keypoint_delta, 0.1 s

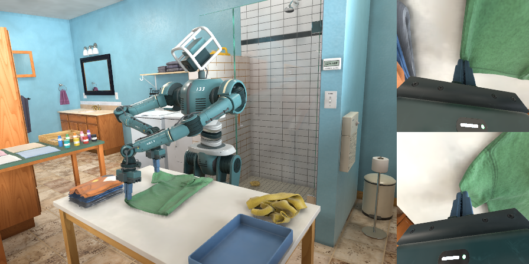R -255 490 1410, 0 100 -1, 80 -1 -61, 2. L -342 509 1122, -8 99 -14, 86 0 -51, 2. Base. Camera 1382, -1 20 98, 100 5 0

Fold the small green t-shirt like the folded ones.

R501499500503500497496500502 L500500500496500502504500498 B500500500
